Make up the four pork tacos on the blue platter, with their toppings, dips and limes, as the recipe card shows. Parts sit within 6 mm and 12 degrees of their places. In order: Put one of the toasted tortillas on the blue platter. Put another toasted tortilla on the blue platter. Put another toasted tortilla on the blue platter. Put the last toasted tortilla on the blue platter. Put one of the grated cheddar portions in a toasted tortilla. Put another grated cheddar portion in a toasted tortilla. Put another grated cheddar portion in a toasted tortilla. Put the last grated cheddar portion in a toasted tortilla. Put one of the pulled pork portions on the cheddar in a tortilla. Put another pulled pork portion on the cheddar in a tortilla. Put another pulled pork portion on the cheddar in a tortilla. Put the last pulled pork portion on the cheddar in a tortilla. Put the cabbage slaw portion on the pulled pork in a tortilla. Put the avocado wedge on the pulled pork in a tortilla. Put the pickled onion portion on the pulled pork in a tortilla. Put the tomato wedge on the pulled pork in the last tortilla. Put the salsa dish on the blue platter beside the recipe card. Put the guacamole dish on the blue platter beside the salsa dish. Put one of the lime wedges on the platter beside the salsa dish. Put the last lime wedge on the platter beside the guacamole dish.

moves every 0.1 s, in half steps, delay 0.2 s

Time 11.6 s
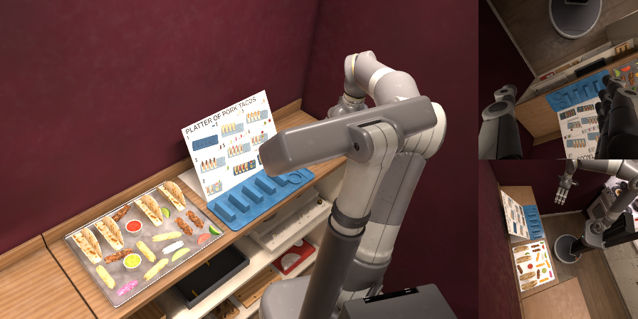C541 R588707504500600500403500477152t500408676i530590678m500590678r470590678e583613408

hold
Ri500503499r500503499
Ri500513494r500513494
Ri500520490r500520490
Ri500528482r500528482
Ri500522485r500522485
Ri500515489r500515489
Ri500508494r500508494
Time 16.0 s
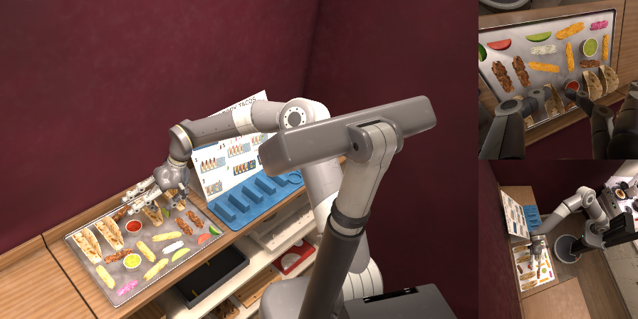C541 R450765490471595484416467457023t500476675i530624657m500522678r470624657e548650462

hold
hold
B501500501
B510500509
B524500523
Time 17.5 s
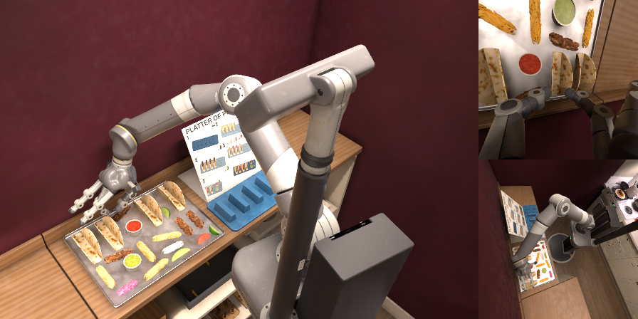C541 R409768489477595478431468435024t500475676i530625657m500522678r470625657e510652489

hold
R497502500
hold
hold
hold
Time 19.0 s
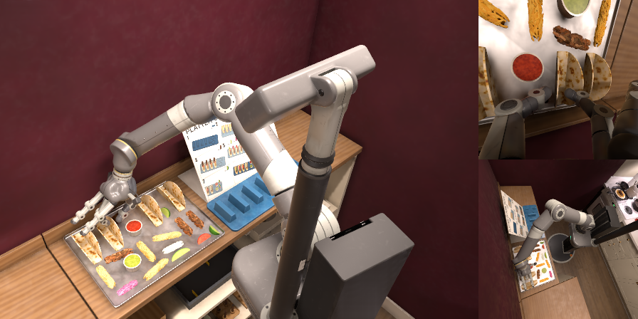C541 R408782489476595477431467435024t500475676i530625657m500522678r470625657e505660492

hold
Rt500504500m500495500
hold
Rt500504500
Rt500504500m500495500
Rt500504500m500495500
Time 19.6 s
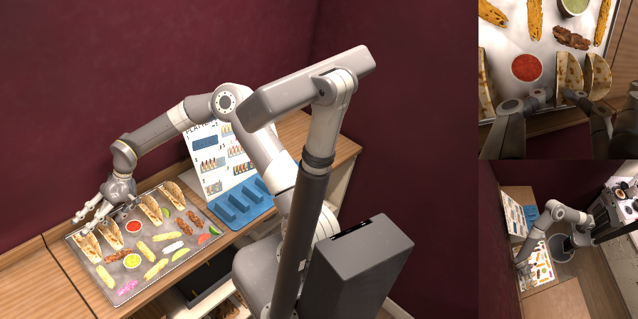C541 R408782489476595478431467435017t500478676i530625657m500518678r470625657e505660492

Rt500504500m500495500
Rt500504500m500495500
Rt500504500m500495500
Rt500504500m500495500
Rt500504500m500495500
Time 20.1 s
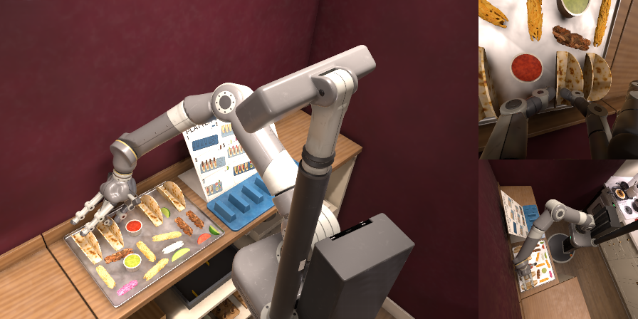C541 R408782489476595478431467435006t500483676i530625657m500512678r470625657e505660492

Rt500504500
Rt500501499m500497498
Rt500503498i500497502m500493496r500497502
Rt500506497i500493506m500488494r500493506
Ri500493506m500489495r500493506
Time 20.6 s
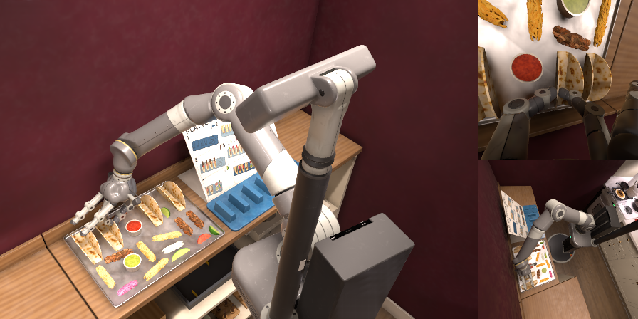C541 R408782489476595478431467435000t500486676i530624657m500509678r470624657e505660492

Ri500492506r500492506
Ri500492506r500492506
Ri500492506r500492506
Ri500492505r500492505
R502494501t500505498i500492505m500492497r500492505
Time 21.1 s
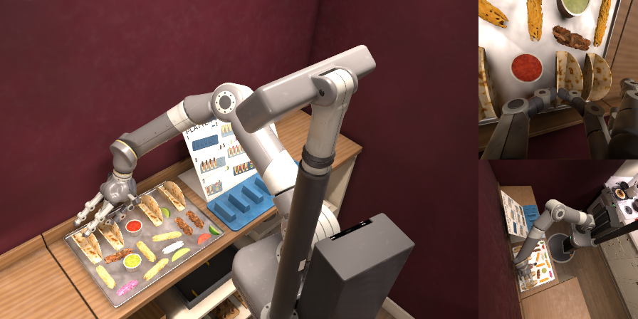C541 R408782489476595478431467435000t500486675i530614666m500507677r470614666e505660492

R502486501i500492505m500493497r500492505
R500466500t500504499i500492505m500494498r500492505
R500444500i500494503r500494503
R515430504t500503499i500498501m500494498r500498501
R539430509i500501499m500494498r500501499
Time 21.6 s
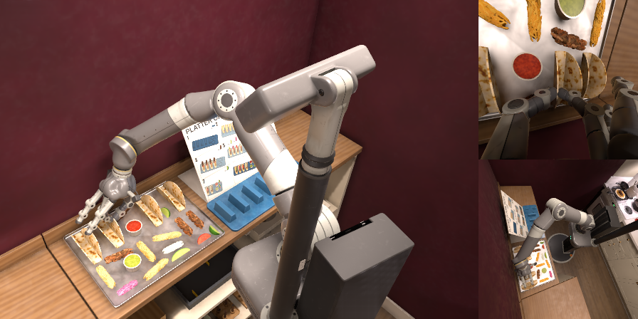C541 R408778489476594478431467435000t500486675i530603673m500508678r470603673e506658491

R568442518i500501499r500501499
R599462528i500501499m500495498r500501499
R617482532i500502499r500502499
R623494534
R622500531i500503499r500503499
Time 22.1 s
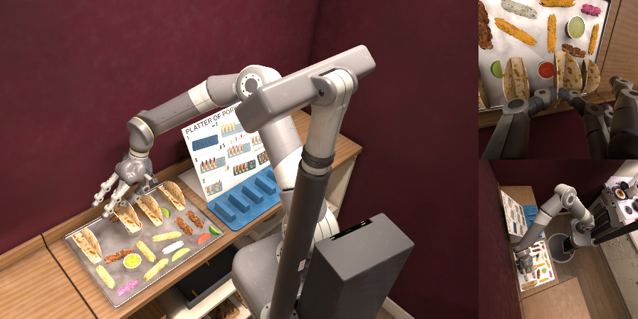C541 R426762494476595478431467435000t500486675i530601673m500508678r470601673e521644489

R622500531
R624500532i500501499r500501499
R623502534
R621502535
R619500539
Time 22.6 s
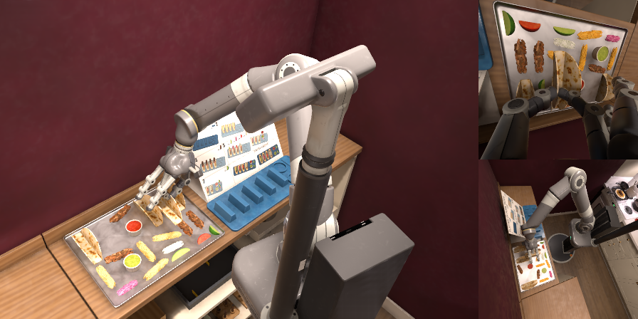C541 R456761502475594478431467435000t500486675i530604672m500508678r470604672e545635488

R619500544
R616502552
R613502558
R608500564
R606500567
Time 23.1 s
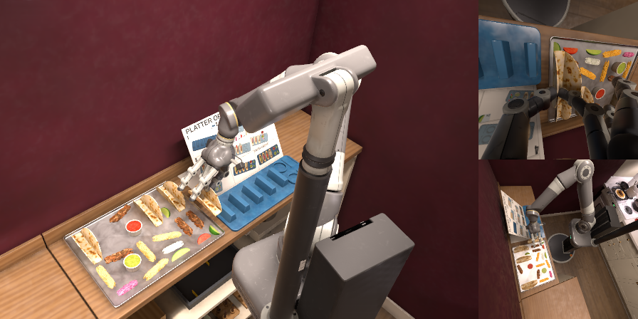C541 R491761515476594478431467435000t500486675i530604671m500508678r470604671e566632484

R606502570
R605504571
R605506571
R599512566501502498500
R588516560
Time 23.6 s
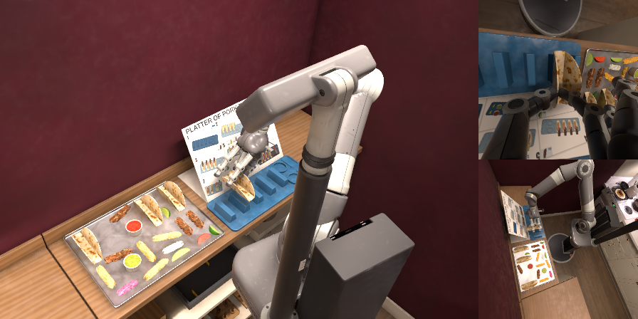C541 R518762532476594478432467435000t500486675i530604671m500508678r470604671e581636484

R570522547
R543524530
R520520514
hold
R500502500
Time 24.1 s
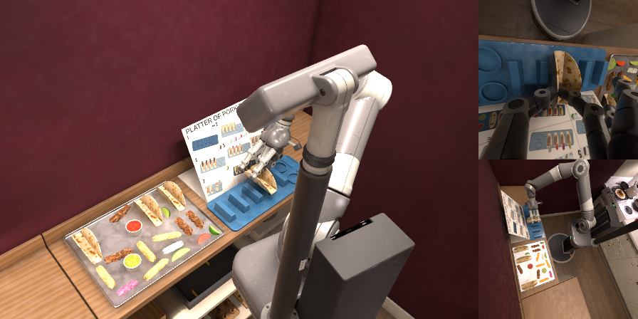C541 R539766546475594478431467436000t500486675i530604671m500508678r470604671e589643488

hold
hold
hold
R500514497
R501530496498502499500
R501542496
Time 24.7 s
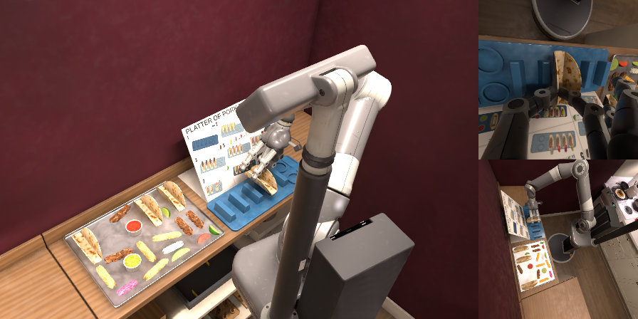C541 R540768547476595478431468436000t500486675i530604671m500508678r470604671e589644489

R501544498
R500534500
R500522500
R500510500
hold
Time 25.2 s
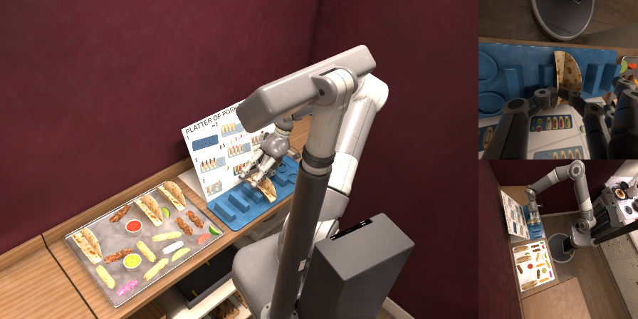C541 R540778546476594477430467436000t500486675i530604671m500508678r470604671e590649493

hold
Rt500502499i500501500m500496498r500501500
Rt500501500i500501500m500499500r500501500
Rt500499500i500499500m500501500r500499500
Rt500498500i500499500m500502500r500499500
Rt500496500m500503500
Rt500495500m500504500
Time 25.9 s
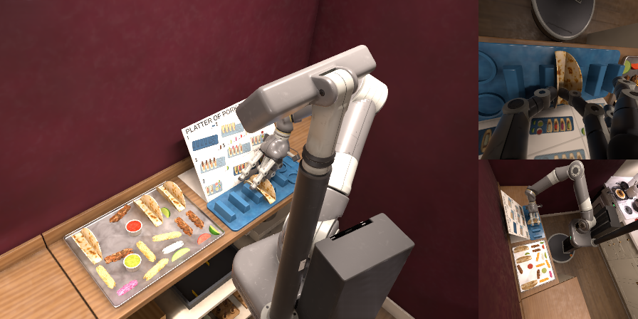C541 R540779546476595478430468436001t500485676i530604672m500509679r470604672e590650493

Rt500495500i500510494m500507500r500510494
Rt500498500i500515490r500515490
Ri500516489r500516489
Ri500511491r500511491
R500498500i500507494r500507494
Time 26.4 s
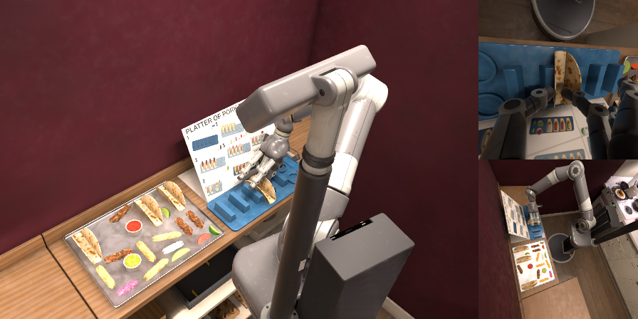C541 R540779546476595478430468436012t500480676i530612667m500515678r470612667e590650493

R503486503
R503472505i500503498r500503498
R497456503
R481446497501500498500
R444452483504500495500
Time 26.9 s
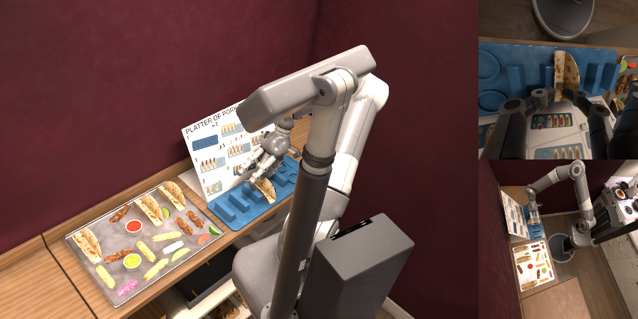C541 R540775547476595478430468436013t500480676i530625657m500517678r470625657e590648492

R409466472505500494500
R389482468506500492500
R385492467506500492500e438480503
R384498464506500492500
R383500463507498495500
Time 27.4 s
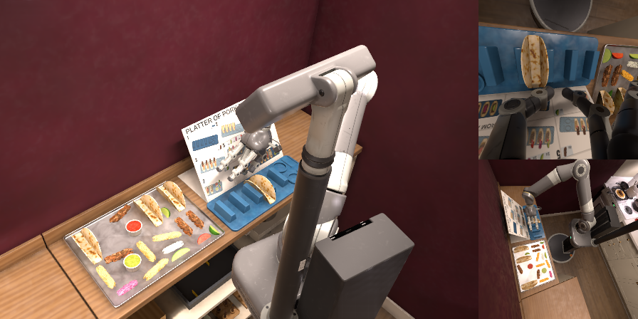C541 R520765541481597482428474435013t500480676i530625657m500517678r470625657e579639488

R382498464508498494500
R383498463508500494500
R383498463508500494500
R384500464506500492500
R383500466508500494500
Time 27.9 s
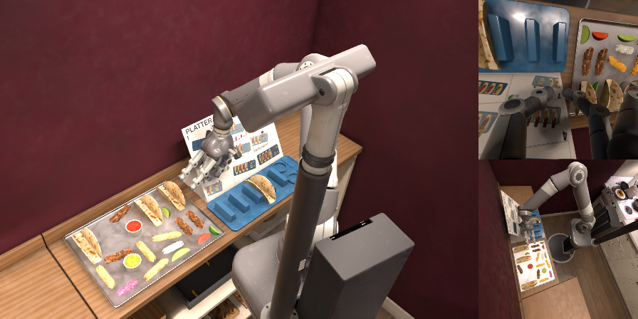C541 R488765531488599489427484434013t500480676i530625657m500517678r470625657e558636489

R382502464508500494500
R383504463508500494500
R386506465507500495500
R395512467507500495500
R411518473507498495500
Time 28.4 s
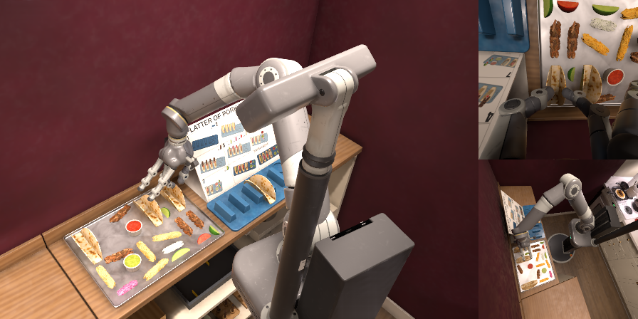C541 R459766522495600495426492433013t500480676i530625657m500517678r470625657e533639489

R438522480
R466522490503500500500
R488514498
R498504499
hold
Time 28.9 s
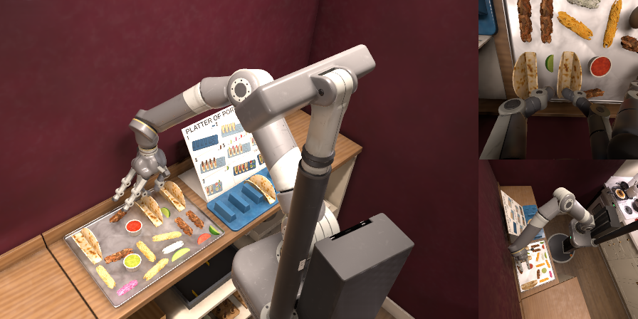C541 R437771515499600499426498433013t500480676i530625657m500517678r470625657e515646488

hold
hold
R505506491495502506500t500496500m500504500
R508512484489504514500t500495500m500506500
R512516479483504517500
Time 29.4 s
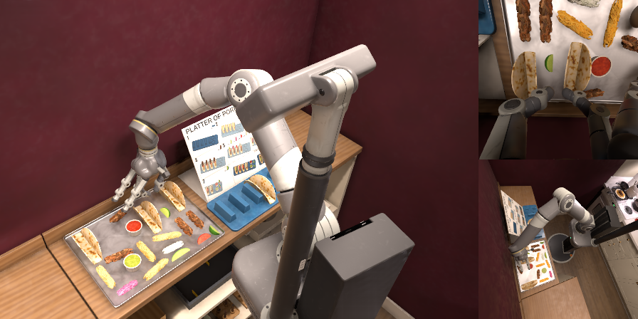C541 R437772515498600498426497433013t500480676i530625657m500517678r470625657e515647488

R511520478483504517500
R504528480487502515500
R497536485492502509500
R496532492
R495524496499500502500
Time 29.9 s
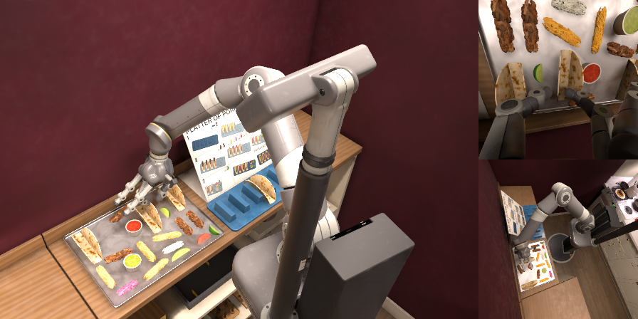C541 R439778509484598486426479436024t500476676i530625657m500523678r470625657e524649494

R498512499
hold
hold
hold
Rt500504500m500495500
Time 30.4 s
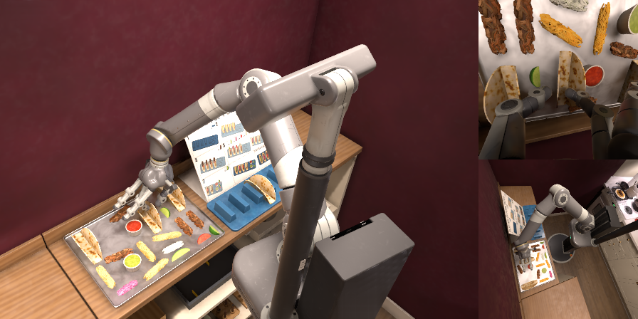C541 R438782508483597486426478437024t500476676i530625657m500523678r470625657e523652496

Rt500505500m500494500
hold
Rt500505500m500494499
Rt500505500m500494499
Rt500505500m500494500
Rt500505500m500495500
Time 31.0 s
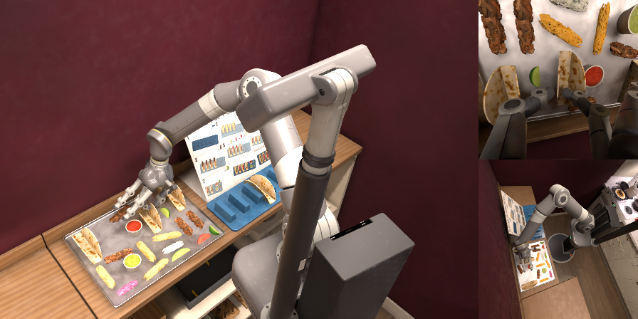C541 R438782508483597486426478437012t500481676i530625657m500516678r470625657e523652496

Rt500505500m500495500
Rt500505500m500495500
Rt500505500m500496500
Rt500502499m500496498
Rt500504498i500497502m500492496r500497502
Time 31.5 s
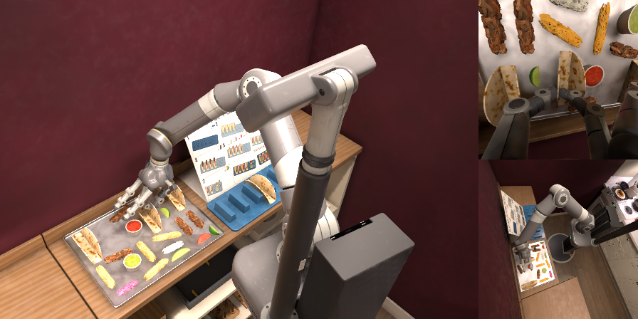C541 R438782509483597486426478437000t500487676i530625657m500510679r470625657e523652496

Rt500506496i500493506m500488493r500493506
Ri500492507m500489495r500492507
Rt500508497i500492506m500488495r500492506
Ri500492506r500492506
Ri500492506r500492506
Ri500492505r500492505
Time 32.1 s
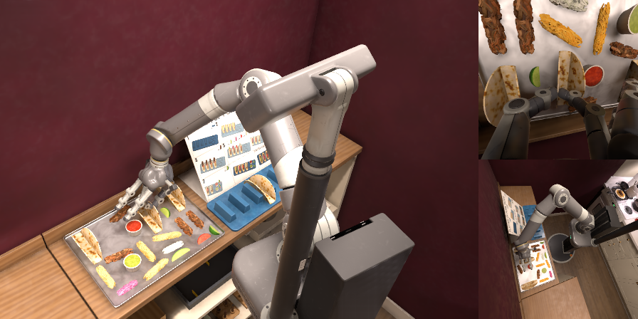C541 R438782508483597486426478437000t500487675i530618662m500508677r470618662e523652496

Rt500507497i500492505r500492505
R501498498
R501490498t500506498i500494503m500491496r500494503
R500478500t500505498i500494503m500492497r500494503
R500454500
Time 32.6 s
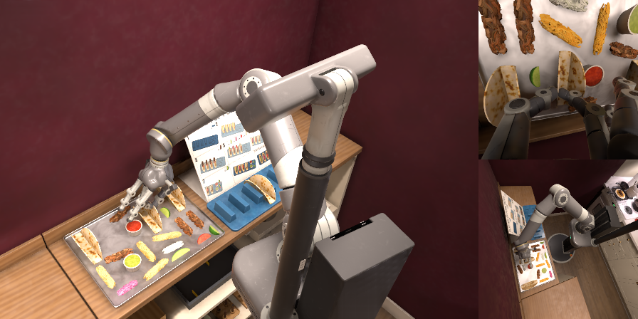C541 R438782508483597486426478437000t500488676i530605671m500509678r470605671e523652496

R502432501t500504498i500496502m500493497r500496502e524470484
R503418500i500499500r500499500
R508418499i500501499r500501499
R538438501i500503498m500493497r500503498
R574462502497500500500i500503498r500503498
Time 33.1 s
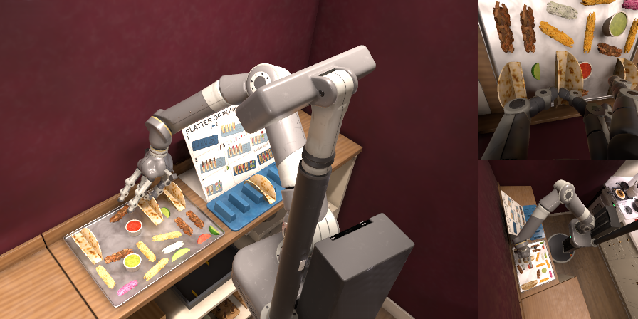C541 R439768508483597486426478437000t500488676i530599675m500509678r470599675e528645492

R605482501496500502500t500503499i500503499r500503499
R622496503496498502500
R627502507496498502500i500502499r500502499
R629502513
R627500525496498502500
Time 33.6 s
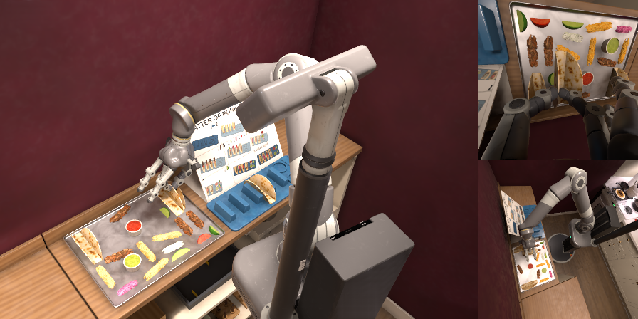C541 R457758509482597485426476437000t500488675i530603672m500509678r470603672e546633485

R624500535
R618502549497500500500
R612502559497498500500
R610502568496498502500
R608502574
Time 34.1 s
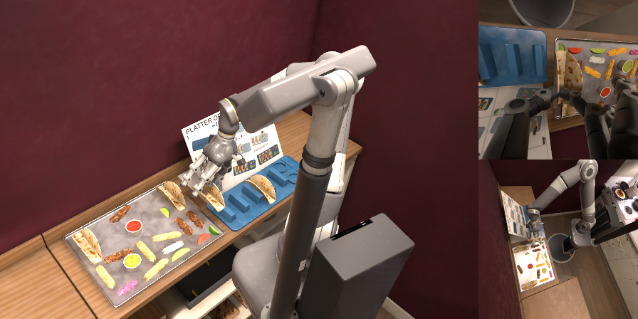C541 R494758517479596483428473436000t500488676i530604672m500509678r470604672e568629480

R606502575497500500500e557528513
R602500574499500502500
R604500575499498502500
R604502576497498500500
R602506574497500500500i500501499r500501499
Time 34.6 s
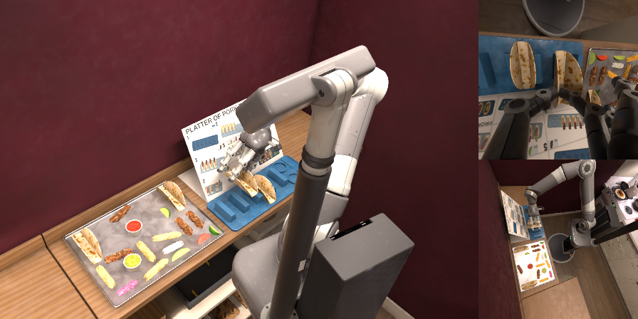C541 R523758536477595480429470436000t500488676i530604672m500509678r470604672e584636482

R596510569499500502500
R576524555
R552536538
R523540519
R506538505
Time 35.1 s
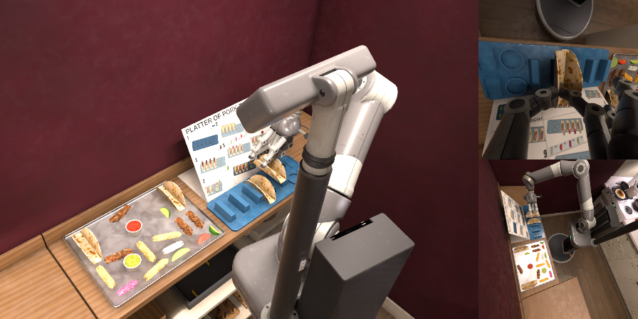C541 R550760555475594478430467436000t500488676i530605671m500509678r470605671e594647489

R498522499
R498506499
R500500500500500500500
hold
hold
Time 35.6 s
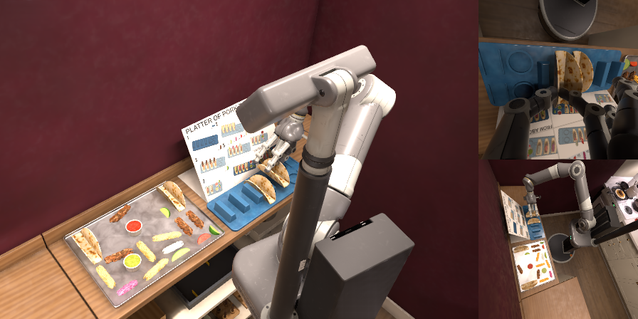C541 R553768558476595478430467436000t500488676i530605671m500509678r470605671e595652492

hold
R498514499
R498532499
R500542500
R499542502
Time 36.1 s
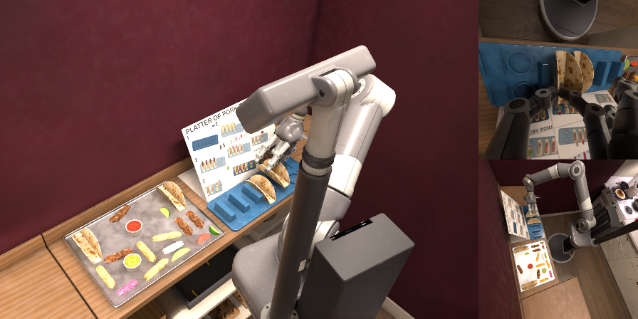C541 R553768558476595478430467436000t500488676i530605671m500509678r470605671e595652493

R498532499
R500520500
R500510500
hold
R501500498
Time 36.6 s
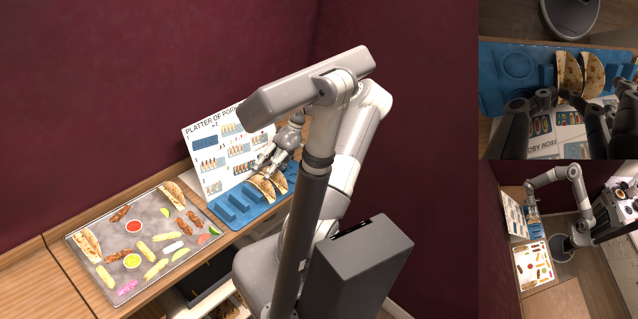C541 R553779558476594478430467436000t500488676i530605671m500509678r470605671e596658496

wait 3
Rt500502500m500497499
Rt500501500m500499500
Rt500498500m500502500
Rt500497500m500503500
Rt500496499m500504499
Rt500494500i500506497m500506500r500506497
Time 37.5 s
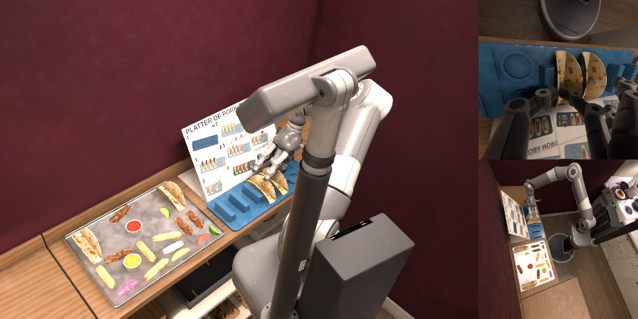C541 R553779558476594478430467436000t500487676i530605671m500510679r470605671e596658496

Ri500511493m500505500r500511493
Rt500497500i500515490r500515490
Ri500513491r500513491
Ri500509493r500509493
R502492501i500505496r500505496
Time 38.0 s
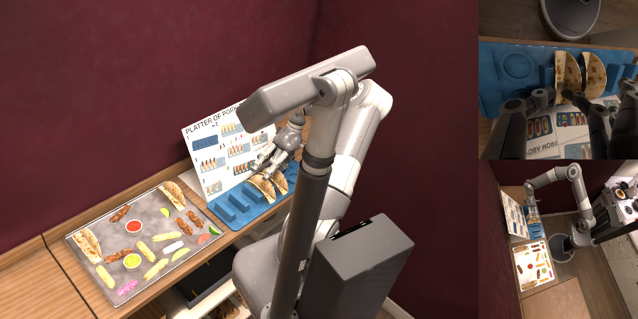C541 R553779558476594478430467436012t500481676i530614665m500516678r470614665e596658496

R505478504
R500466503501500498500i500502498r500502498
R491458495
R467460478503500497500
R436470455506500492500e476450472
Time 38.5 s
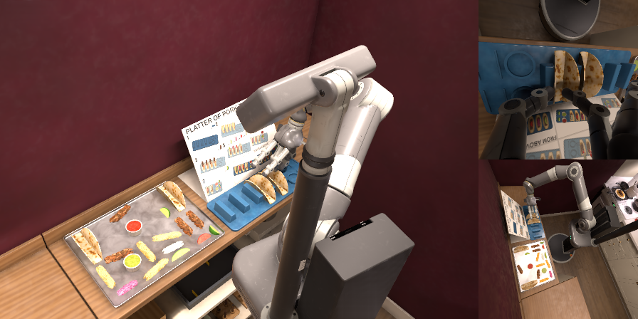C541 R553775558476595478430468436013t500481676i530624658m500517678r470624658e596655495

R412482437508500491500e463444472
R402492430508500491500
R399498427509500489500
R398498426509500489500
R398498426509500492500
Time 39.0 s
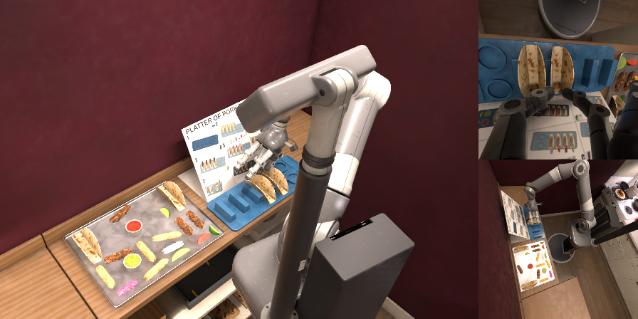C541 R538768547481597483428475435013t500481676i530625657m500517678r470625657e587642488

R399500427509500492500
R399500427508500491500
R398498429508500491500
R395500436509500489500
R393500448510500490500
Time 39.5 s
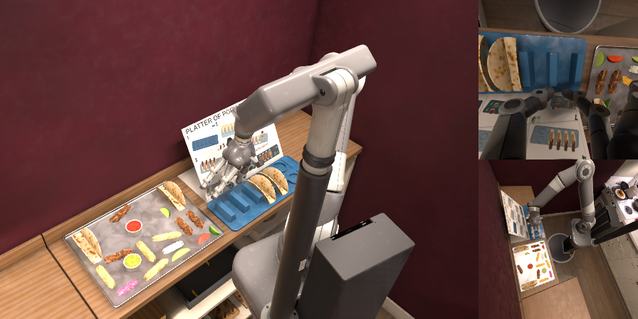C541 R511768527491599492426488434013t500481676i530625657m500517678r470625657e566631482

R387500464510500490500
R382500486509498489500
R380500510509498489500e413538524
R382502530509500492500
R388502538509500492500
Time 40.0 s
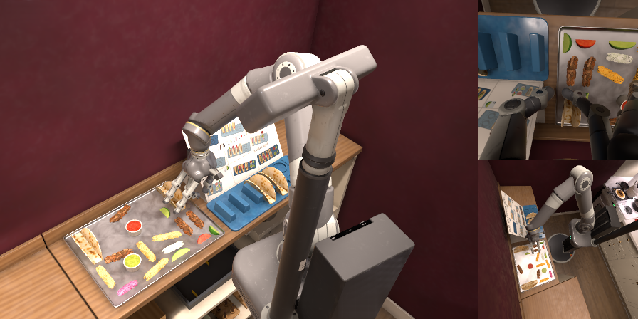C541 R477768513502600502426503433013t500481676i530625657m500517678r470625657e540631481

R398506538509500492500
R415510531508500494500
R444514521507500495500
R473512514
R491506505
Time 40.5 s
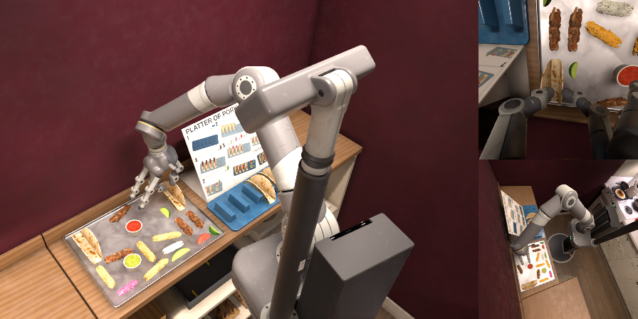C541 R448770522511599509426514434013t500481676i530625657m500517678r470625657e517645487

hold
hold
hold
hold
R500506503t500495500m500506500
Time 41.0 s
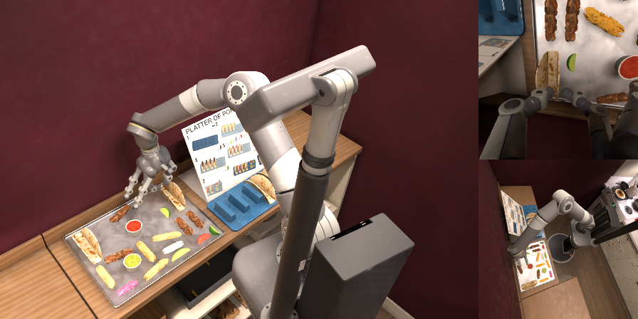C541 R445772524512599511426516434013t500481676i530625657m500517678r470625657e513648487

R502514504
R502520504t500495500
R502522504
R503524503499498502500
R503528503
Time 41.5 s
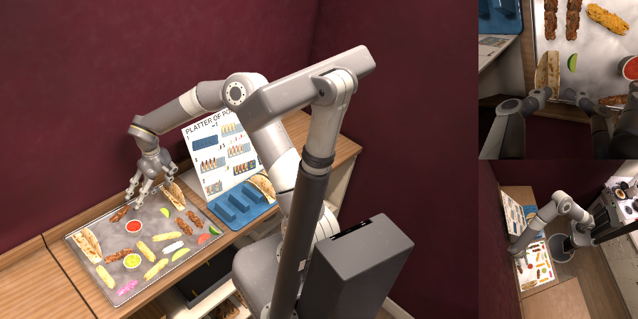C541 R445775525512599511426516434023t500476676i530625657m500522678r470625657e512649488

R503526503500500500500
R502520501
R500510500
hold
hold
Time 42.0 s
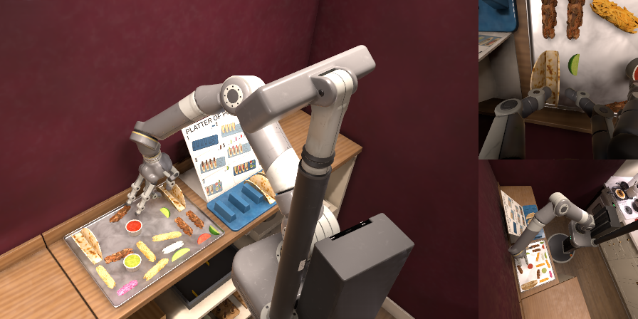C541 R445781525512599510427516434024t500475676i530625657m500523678r470625657e511653490

Rt500504500m500495500
Rt500505500m500494500
hold
Rt500505500m500494500
Rt500505500m500494500
Rm500494500
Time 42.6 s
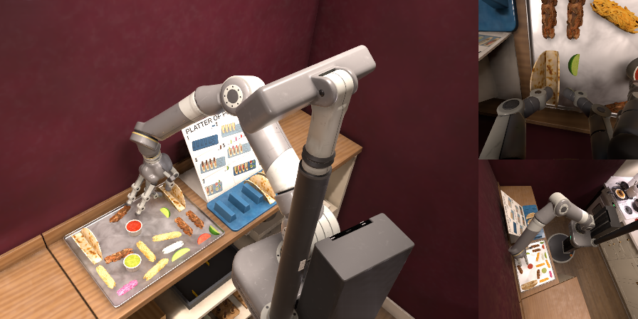C541 R445781525512599510427516434017t500478676i530625657m500519678r470625657e511653490

Rt500505500m500494499
Rt500505500m500494499
Rm500495500
Rt500505500
Rt500502499i500499501m500497498r500499501
